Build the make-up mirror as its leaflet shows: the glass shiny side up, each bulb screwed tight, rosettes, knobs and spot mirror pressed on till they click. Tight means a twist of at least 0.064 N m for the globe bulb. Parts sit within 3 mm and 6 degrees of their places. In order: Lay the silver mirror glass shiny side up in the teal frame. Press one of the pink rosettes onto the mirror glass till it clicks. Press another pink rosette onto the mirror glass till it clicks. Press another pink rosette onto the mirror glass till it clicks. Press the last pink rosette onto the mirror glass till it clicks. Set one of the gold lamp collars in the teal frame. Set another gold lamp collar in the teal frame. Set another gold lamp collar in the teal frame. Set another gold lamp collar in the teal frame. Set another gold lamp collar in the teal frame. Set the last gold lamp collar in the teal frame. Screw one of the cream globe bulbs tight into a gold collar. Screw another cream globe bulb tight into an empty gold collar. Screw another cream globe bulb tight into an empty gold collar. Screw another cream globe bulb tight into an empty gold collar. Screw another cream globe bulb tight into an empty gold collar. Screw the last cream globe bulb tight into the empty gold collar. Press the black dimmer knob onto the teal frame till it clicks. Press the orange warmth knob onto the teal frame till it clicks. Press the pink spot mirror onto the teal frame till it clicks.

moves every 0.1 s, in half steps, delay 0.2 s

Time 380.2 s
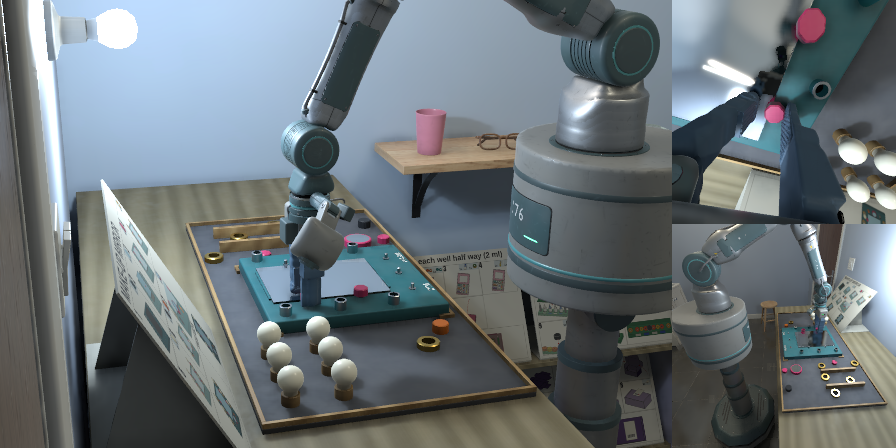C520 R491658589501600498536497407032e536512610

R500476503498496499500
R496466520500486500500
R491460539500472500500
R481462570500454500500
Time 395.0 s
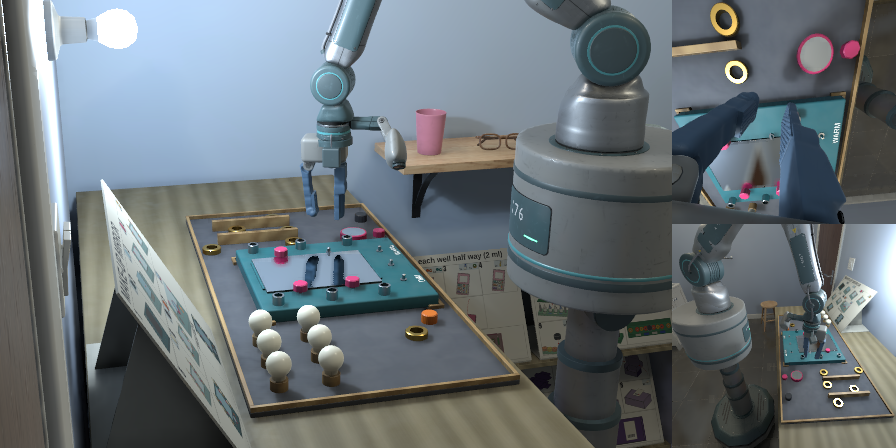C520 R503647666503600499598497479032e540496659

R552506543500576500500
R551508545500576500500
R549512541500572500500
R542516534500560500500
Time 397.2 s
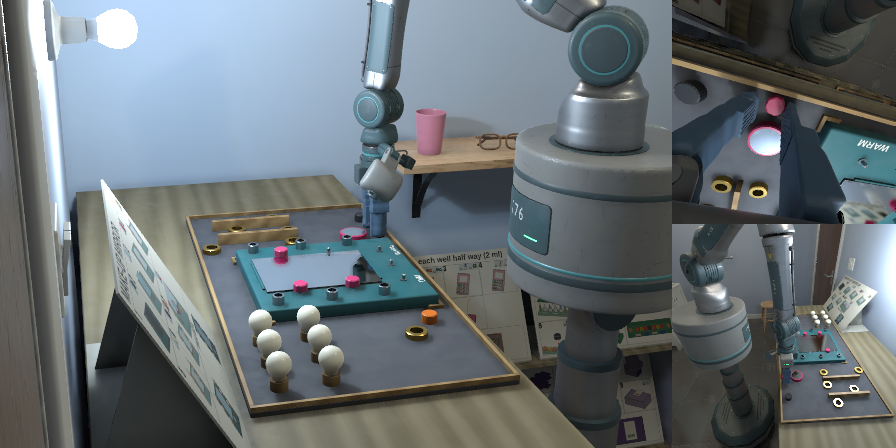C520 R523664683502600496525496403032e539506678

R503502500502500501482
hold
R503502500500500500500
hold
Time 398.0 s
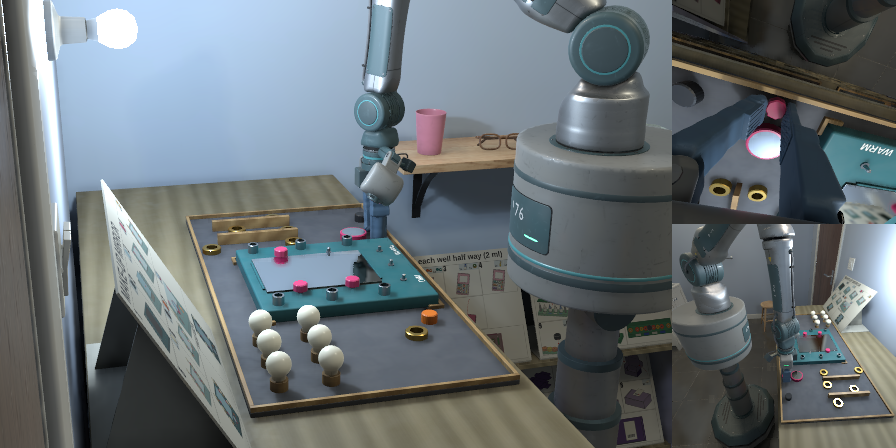C520 R523664683501600496525496403022e538507678

R501472498
R501450496500506500500
R499436492500516500500
R493444484500534500500
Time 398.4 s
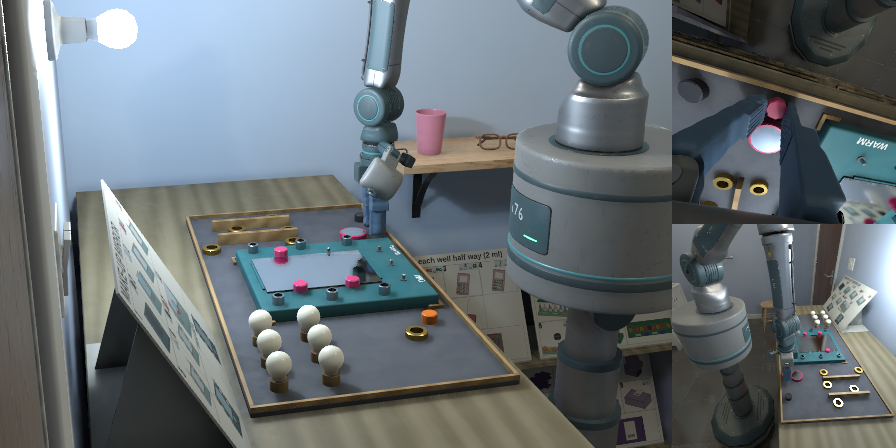C520 R522661683501600496525496403022e539504678

R486462476500550500500
R479478469500564500500
R475486464500572500500
R475492464499576502500
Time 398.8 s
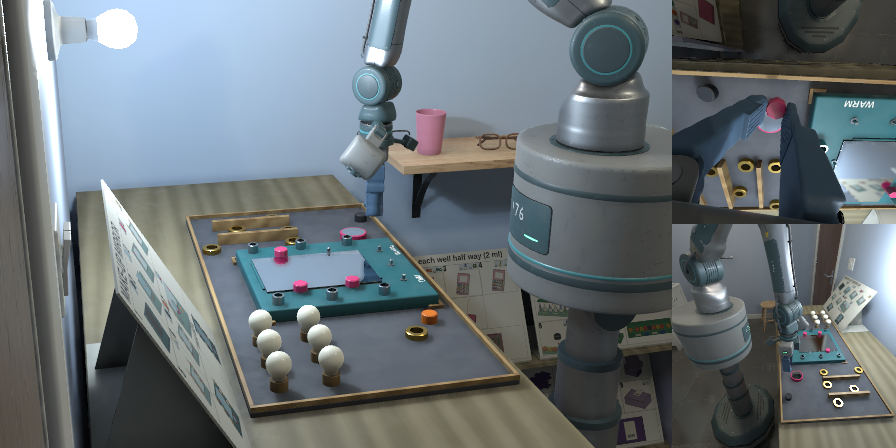C520 R520651679500600497495497400022e545495673

R477492465499576502500
R477492465500576503500
R475494464500576503500
R475496464500576500500
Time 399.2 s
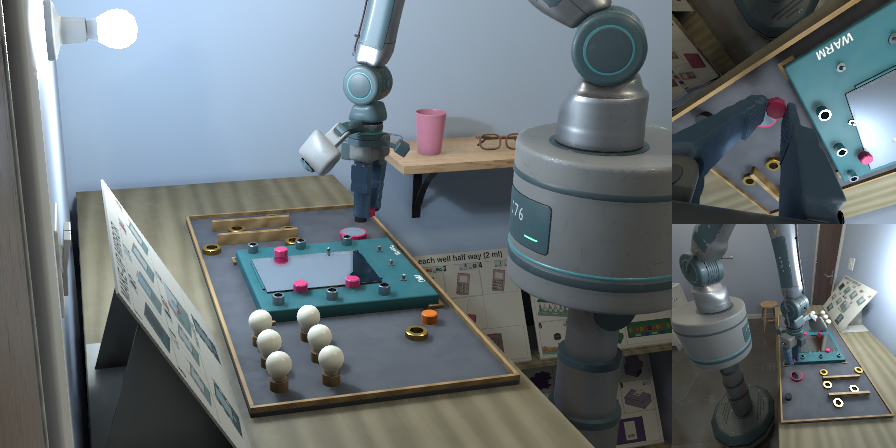C520 R514649672499600497441497419022e544494666

R477498465500576500500
R477498465500576503500
R478500464500576503500
R478502464499574502500
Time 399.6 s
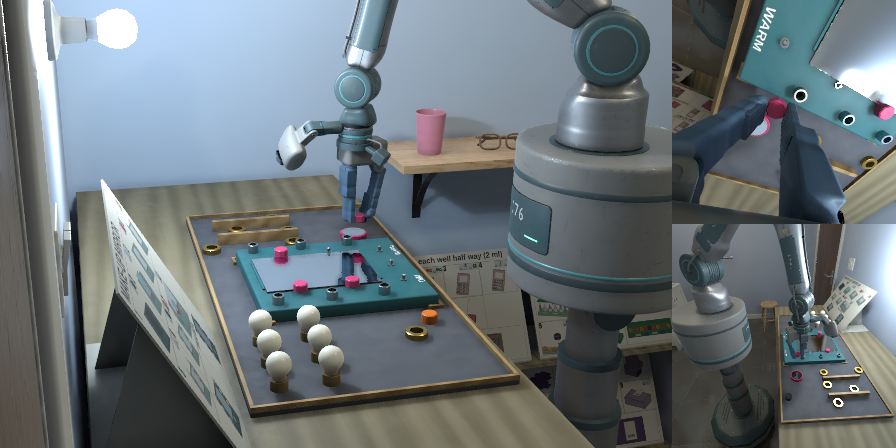C520 R508649664497600499407497464022e542495660

R475502464500574500500
R475504464500576500500
R478506464500576500500
R480508468499570502500
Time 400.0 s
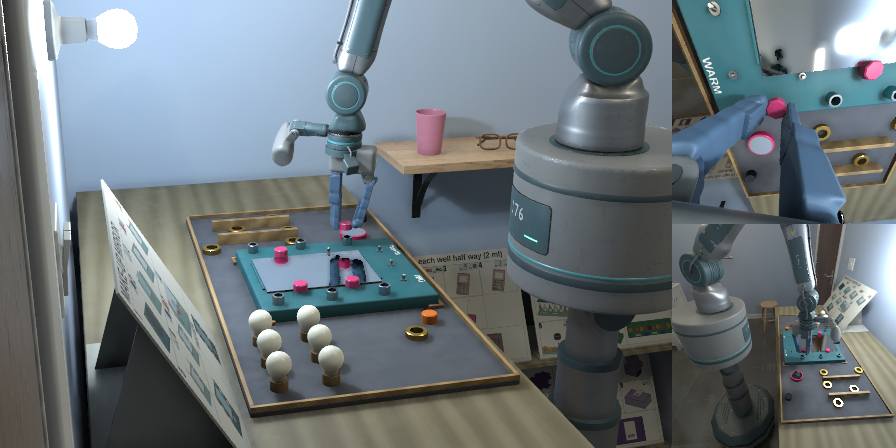C520 R503650657497600501402497520022e539496653

R483508473500560503500
R490508481500542500500
R495506488500524500500
R499502494500510500500
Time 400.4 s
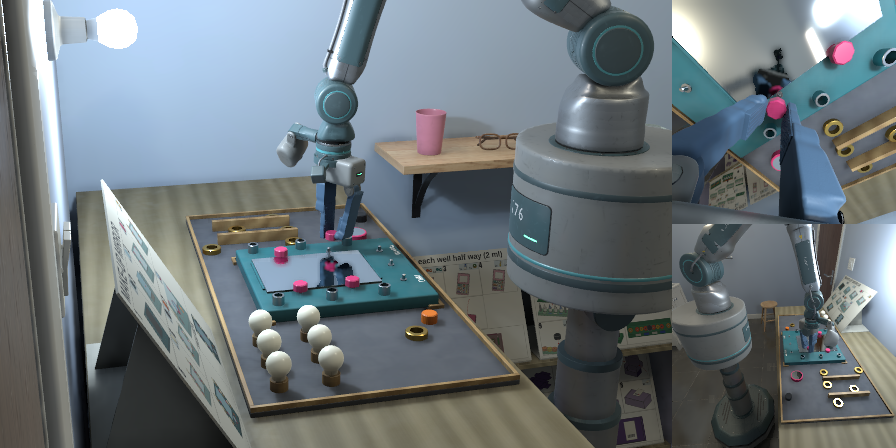C520 R498652650497600503423496564022e537499648

hold
hold
hold
hold
R503498500500502500500
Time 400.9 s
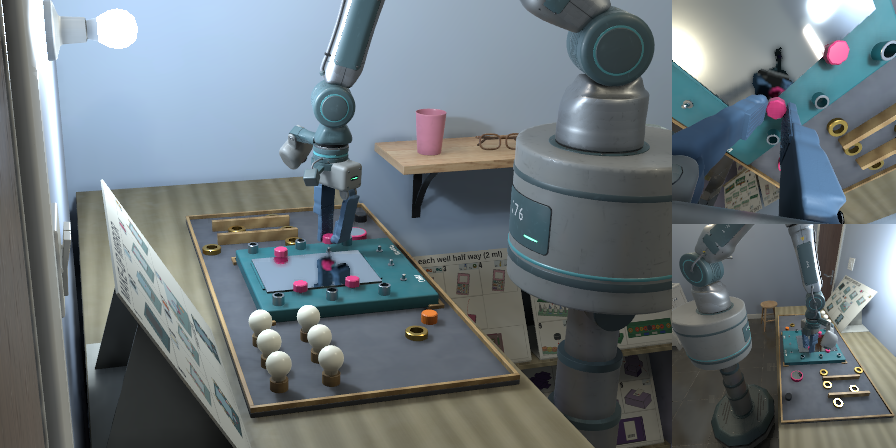C520 R497653649498600503428496569022e536501647

hold
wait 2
R501502498
R502506501
R502508501497502500500
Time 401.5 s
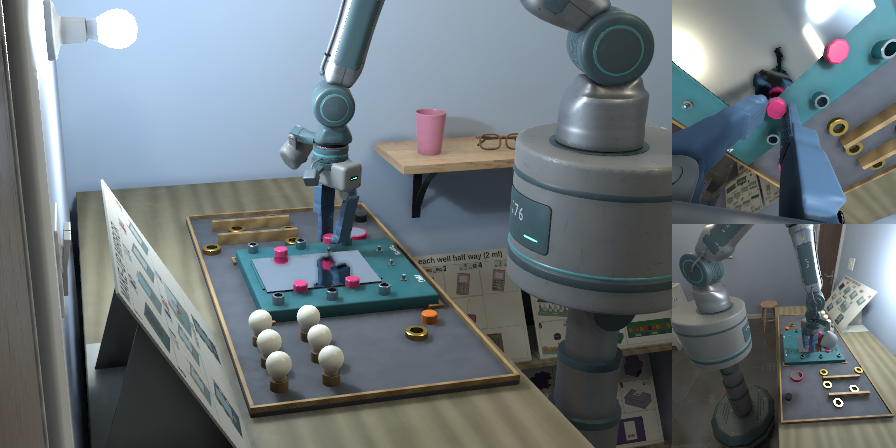C520 R497653649498600503429496570022e536501647

R502508501
R503508500
R503510500
R501510498
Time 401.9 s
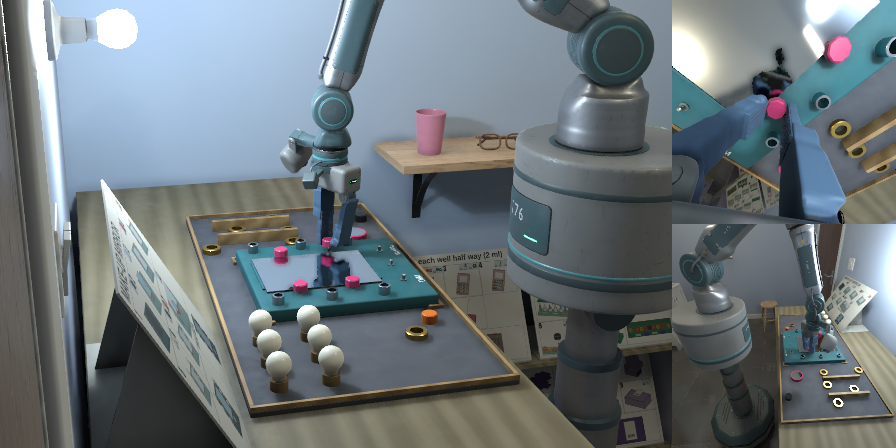C520 R497655650498600502429497571022e534502648

R501510498
R501508498
R503512500
R503516500
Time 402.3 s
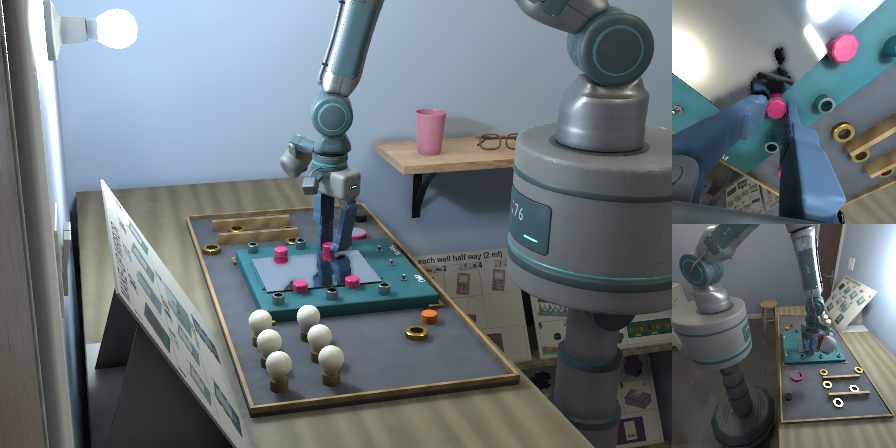C520 R497657650498600501429498571022e533504648

R503520500
R503524500
R501498498
hold
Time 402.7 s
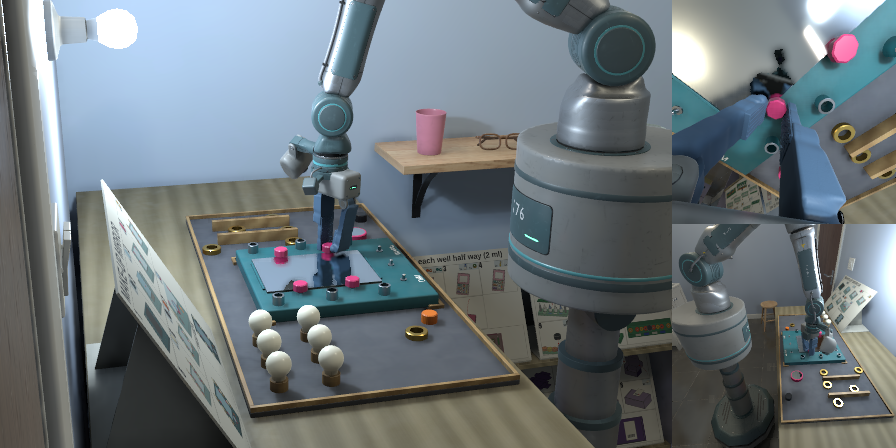C520 R497658650498600501429498571022e533505648

hold
hold
hold
hold
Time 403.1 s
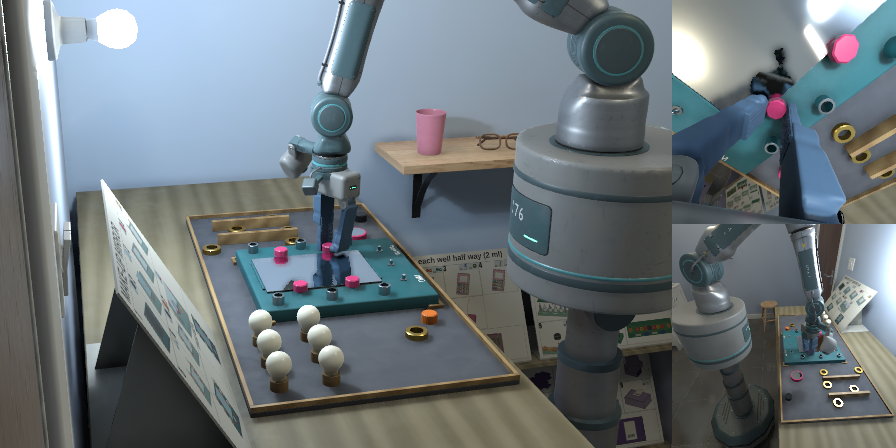C520 R497658650498600501429498571022e533504648

R503498500500500500510
hold
hold
hold
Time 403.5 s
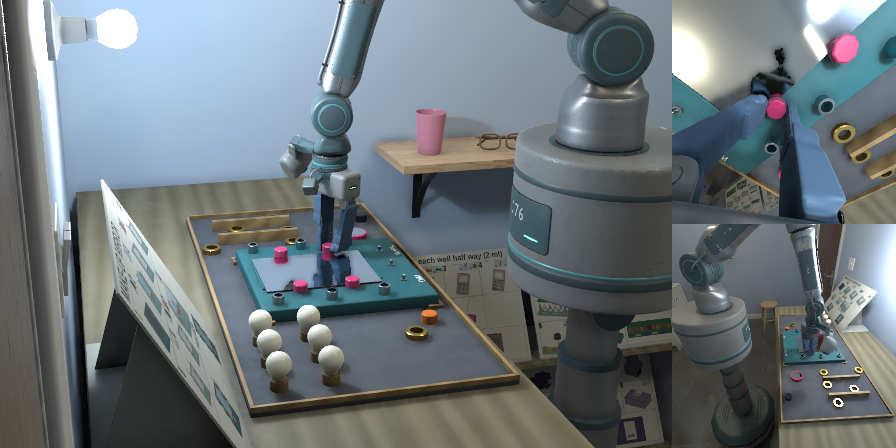C520 R497658650498600501429498571022e533504648

hold
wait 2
R500496500
R499490502
R499482504
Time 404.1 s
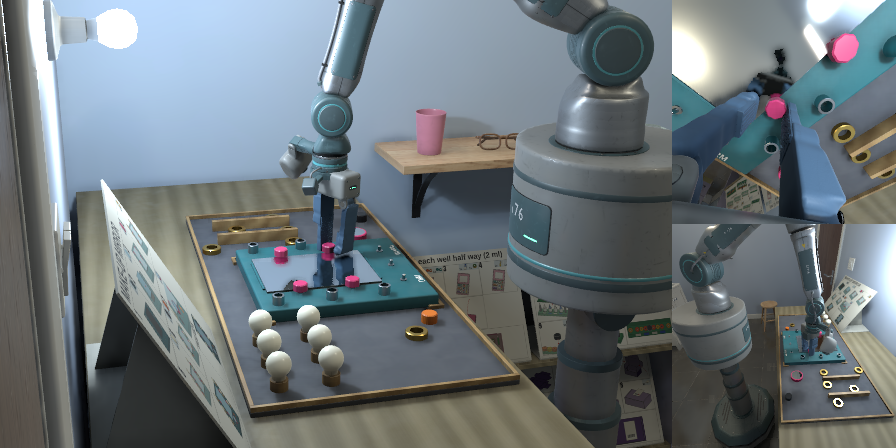C520 R497658650498600501429498571032e533504648

R497472510502496501500
R488464524502488501500
R477464543503478503513
R465470564503468503500
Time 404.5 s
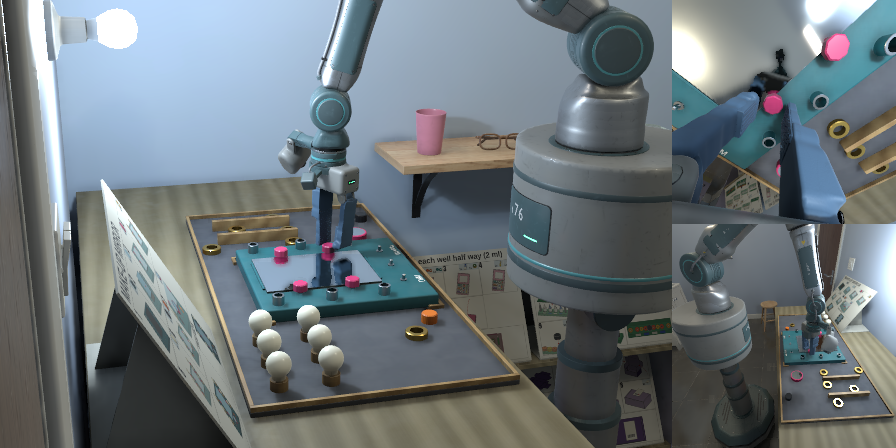C520 R496655651498600502428497570032e535502648

R459478575502462501500
R455484582502458501500
R455488582502458501500
R455492582502458501500
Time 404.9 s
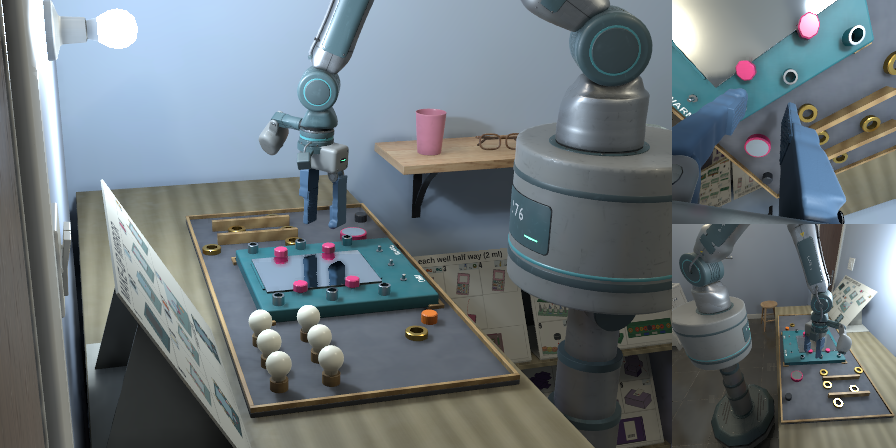C520 R489648664496600502415496552045e537500656

R455496582502458501500
R455500582502458501500
R454504584502458501500
R455510582502458501500
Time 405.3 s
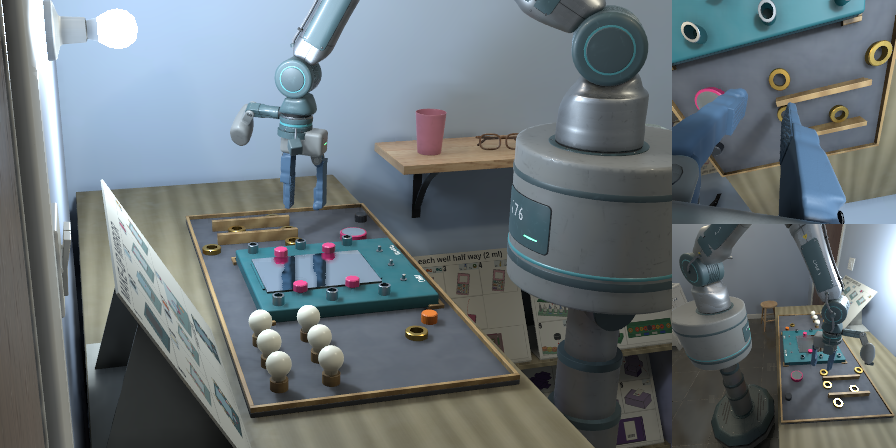C520 R479647682496600501403496522045e535505667

R459514575502462501500
R465518564502468501500
R475518546502476501500
R488516524502486501500
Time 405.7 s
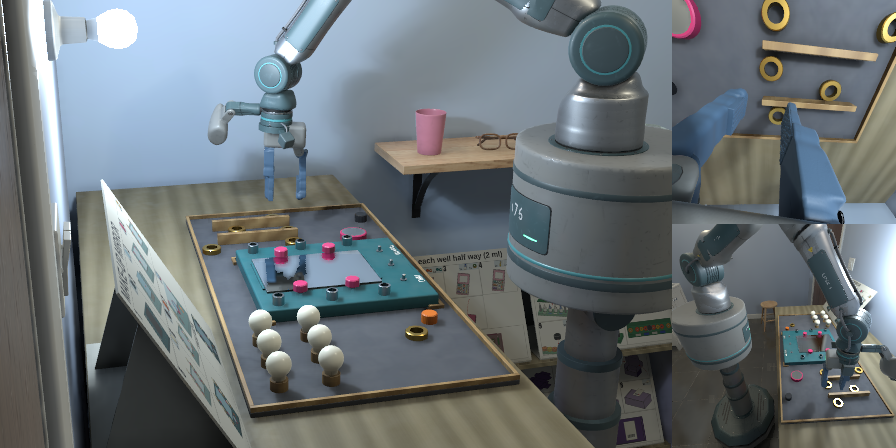C520 R468650700496600499400496491045e532516677

R498510509
R500502503
R503498500500500503500
hold
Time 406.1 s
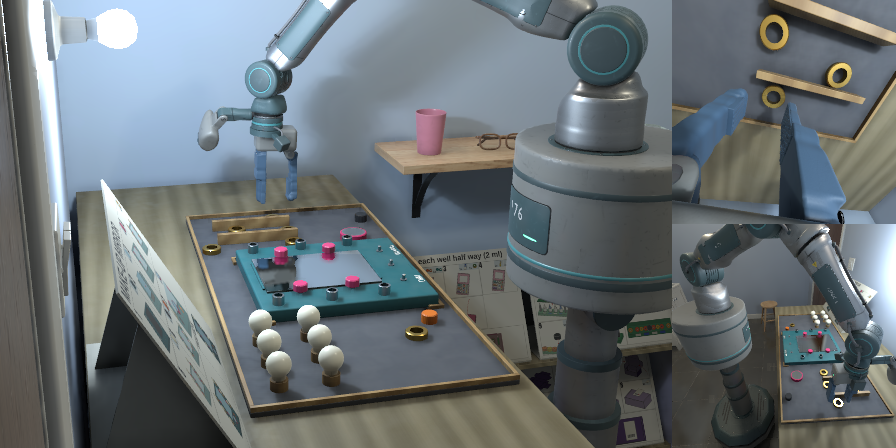C520 R464654707496600499402496479045e530522681

hold
R501506498
R500516497500502500500
R500528497500506500500
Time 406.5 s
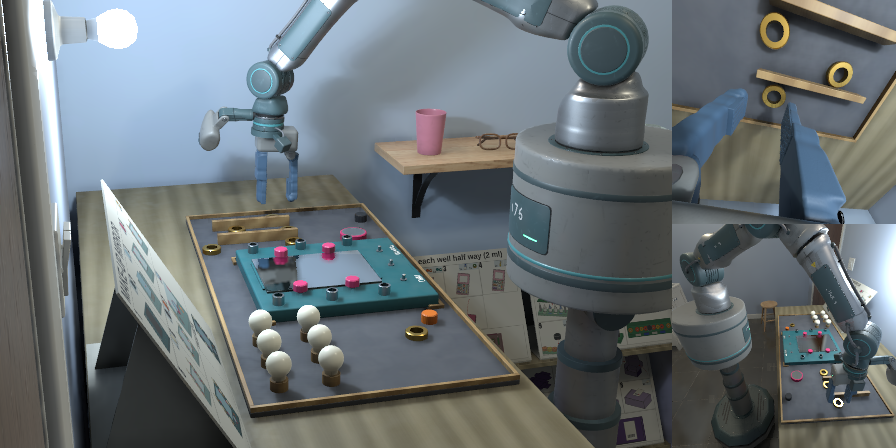C520 R465654707495600499402495479045e531522681

R500536497500508500500
R500536497
R500526497502502501500
R503514497
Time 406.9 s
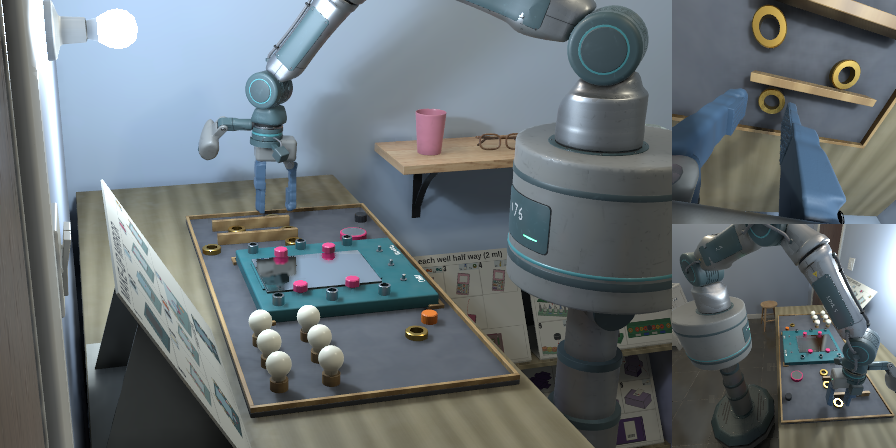C520 R464660707495600499402495482045e529527682

R503506500
hold
hold
hold
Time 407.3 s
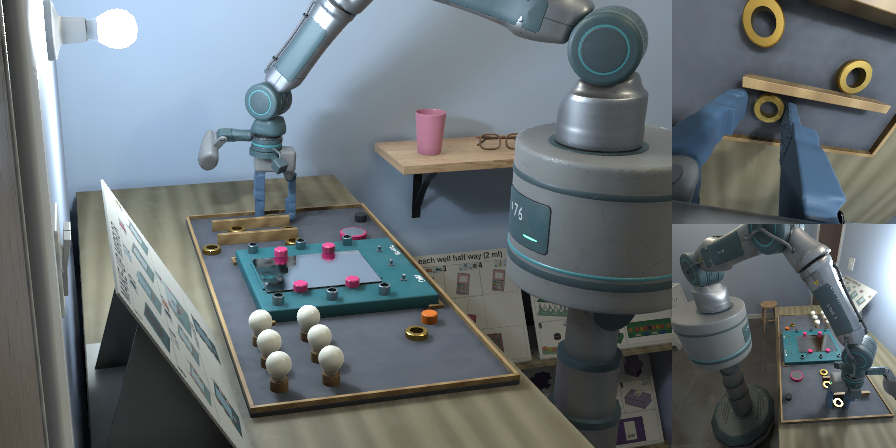C520 R464665707495600499402495483045e528530682

hold
R503502500500500500481
hold
hold
hold
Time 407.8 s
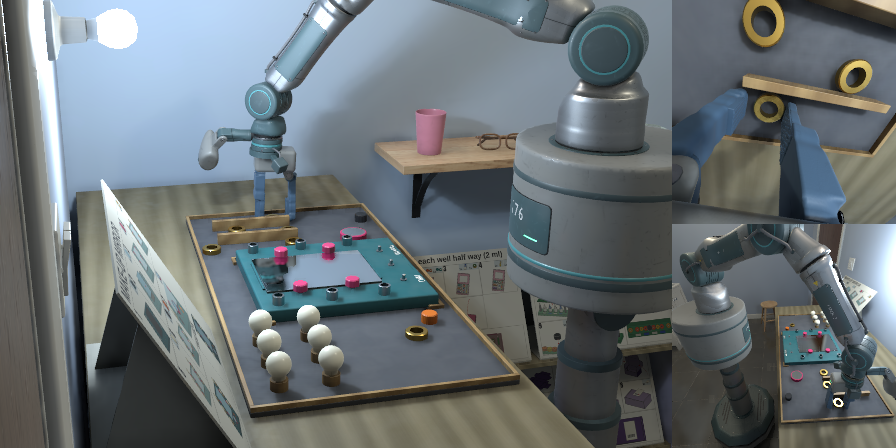C520 R464665707495600499402495483042e528531682

R503498500
R503486500
R504468498
R506444489501500496500
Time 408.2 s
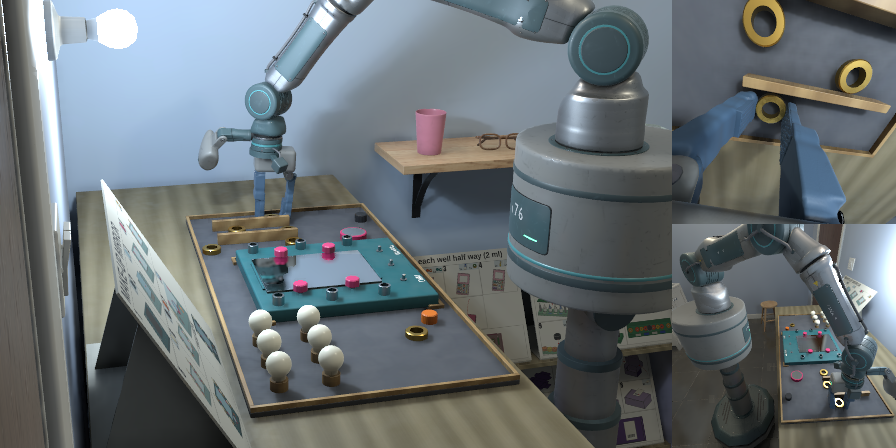C520 R464665707495600499402495483034e528531682

R512430476503500490500
R520438451504496483500
R526454428503494477500
R530472411502494481500
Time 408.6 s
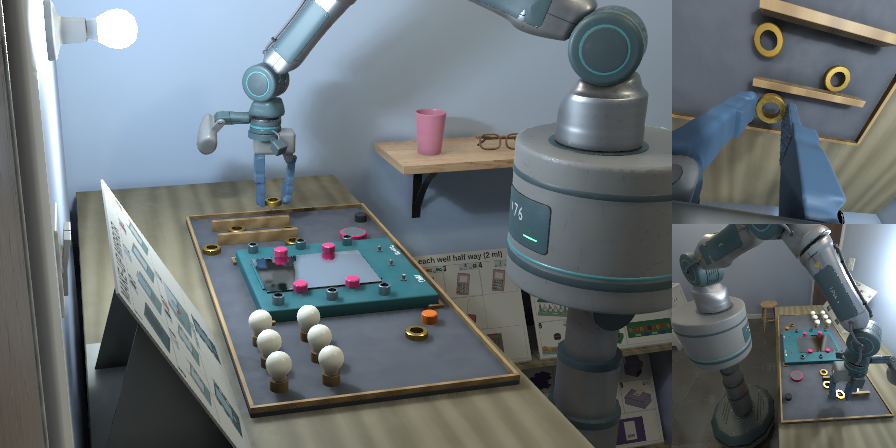C520 R465653703499600501401500483034e529523679

R532482402500492490500
R536492397501492496500
R534496399500492497500
R533502397498492499500
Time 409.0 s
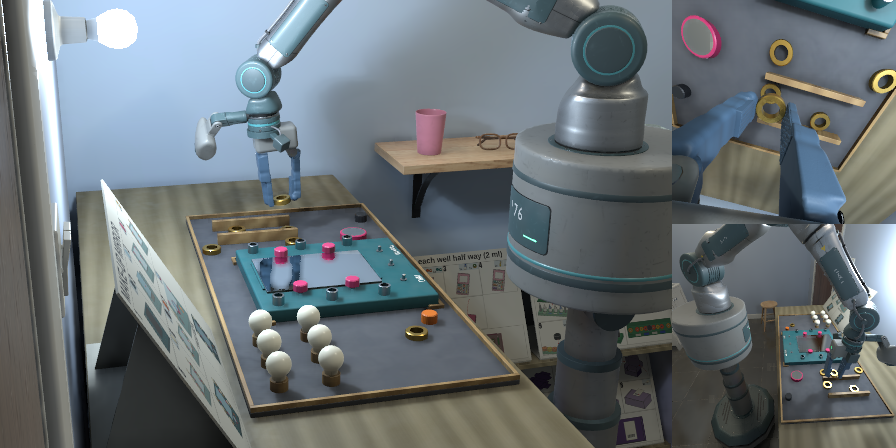C520 R471648684510599503403510478034e529516668

R532508399497492500500
R528514409499492502500
R525518422500494500500
R518516447
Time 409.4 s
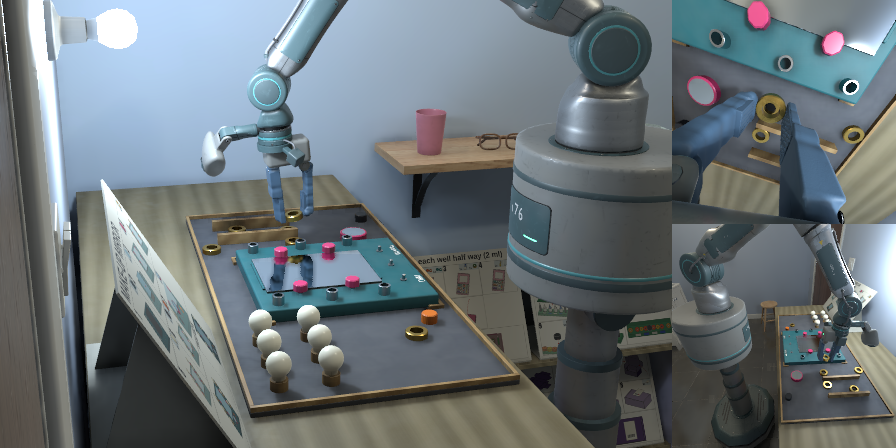C520 R478649662510599504405511472034e530510655

R510512472498498499500
R506506489
hold
hold
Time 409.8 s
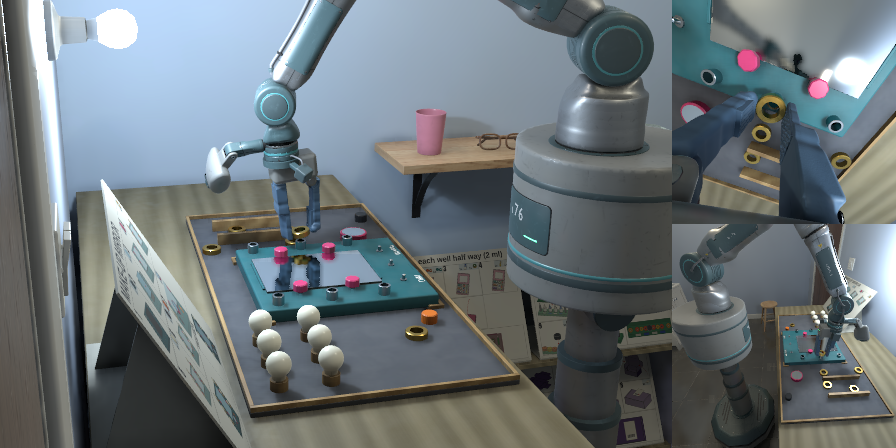C520 R481653653511599504406511469034e529511648

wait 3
R501498498
R500504497
R501508496497498500500
R501508496
R501504498
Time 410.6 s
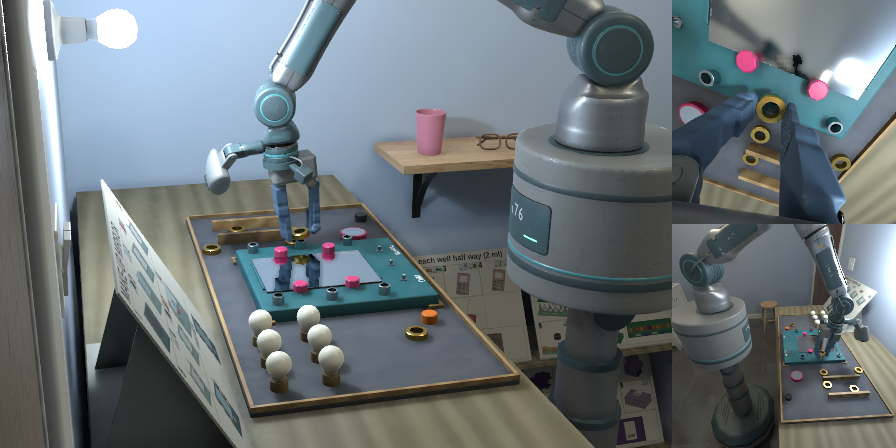C520 R480654652511599504406511469034e528512648

R504502501
R507502501
R506500499498500506500
R504498498497500510500
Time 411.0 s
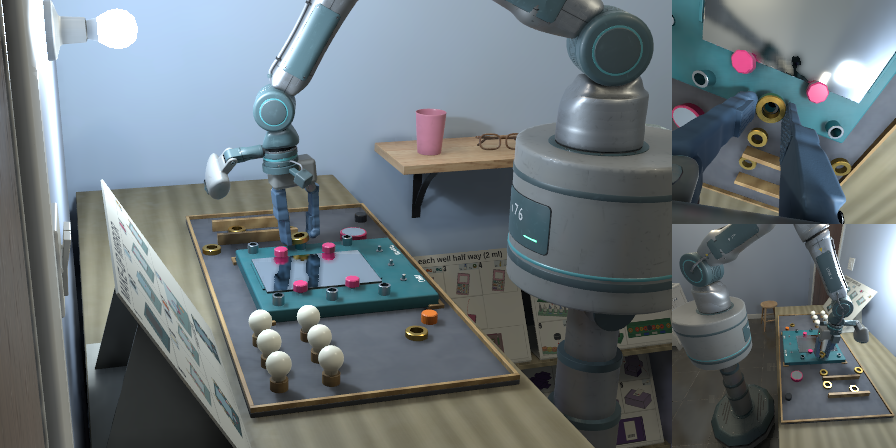C520 R480656652511599502406511468034e528513648

R503498500496500515500
R501500498494500516500
R501504498496500515500
R501506498497500510500
